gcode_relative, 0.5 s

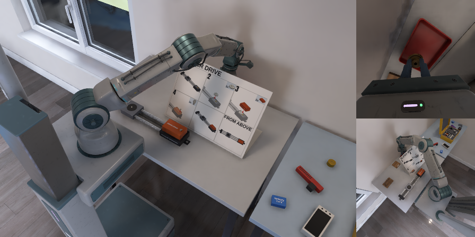R 689 -214 69, 0 0 -100, -83 -57 0, 20. Base. Camera -325 -625 960, 57 39 -72, 57 -82 0

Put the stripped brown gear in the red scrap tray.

G91 G1 X1.8 Y-0.2 Z-37.3 A0.0 B0.0 C0.0 S0.2
